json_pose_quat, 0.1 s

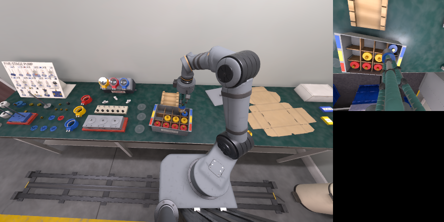R 493 59 176, -2 -1 -100, 70 -72 -1, 15. Base. Head 0 54. Camera 13 169 765, 58 0 -81, 0 -100 0
{"arm": {"position": [0.493, 0.059, 0.176], "rotation": [0.000, 0.927, 0.375, -0.009], "gripper": 0.015}, "base": [0.000, 0.000, 0.000], "head": [0.000, 0.950]}

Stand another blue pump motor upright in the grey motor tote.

{"arm": {"position": [0.505, 0.085, 0.169], "rotation": [0.000, 0.927, 0.376, -0.005], "gripper": 0.000}, "head": [-0.002, 0.950]}
